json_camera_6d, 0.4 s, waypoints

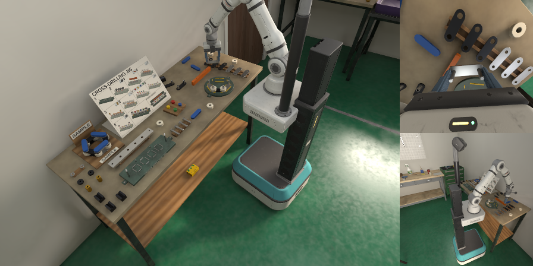R 87 -499 1810, 8 65 75, 100 -10 -2, 72. Base. Camera 1136, -8 -66 -75
{"arm": {"position": [0.087, -0.499, 1.810], "rotation": [-0.058, -0.752, 0.657, 0.995, -0.096, -0.022], "gripper": 0.072}, "base": [0.000, 0.000, 0.000]}

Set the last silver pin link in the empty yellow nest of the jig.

{"arm": {"position": [0.123, -0.412, 1.739], "rotation": [0.135, -0.750, 0.647, 0.987, 0.049, -0.150], "gripper": 0.064}, "base": [0.000, 0.000, 0.000]}
